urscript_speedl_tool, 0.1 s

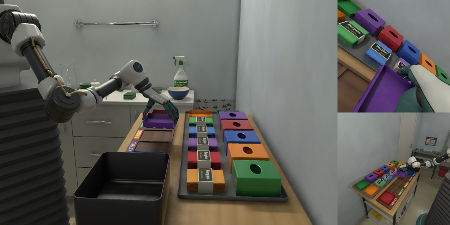R -36 379 1227, 0 100 1, 100 0 -9, 96, tips 15 -19 119, 21 111 121, 4 110 123, -13 109 121, -28 102 104. Base. Camera 486, 0 28 96, 100 1 0

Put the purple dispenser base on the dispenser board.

speedl(in_tool([0.002, 0.002, 0.001, 0.00, 0.00, 0.00]), a=5)
rq_move(0)
set_thumb([0.000, 0.000, 0.000])
set_index([0.000, 0.000, 0.000])
set_middle([0.000, 0.000, 0.000])
set_ring([0.000, 0.000, 0.000])
set_little([0.000, 0.000, 0.000])
set_base([-0.154, -0.052, -0.01])
